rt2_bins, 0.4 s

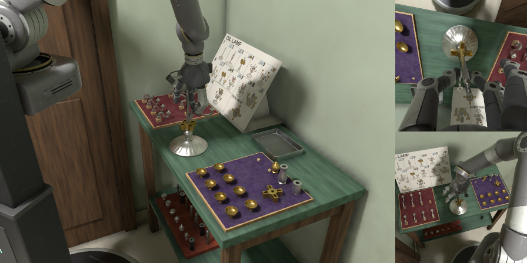R 467 -275 150, 8 1 -100, 56 83 5, 0, tips 0 -12 175, 30 95 176, 0 11 178, -30 94 176. Base. Camera -516 -772 712, 77 38 -51, 44 -90 -1

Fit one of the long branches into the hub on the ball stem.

0 127 128 128 128 128 128 255 128 128 128 128 128 128 128 128 128 128 128 128 128 128 128
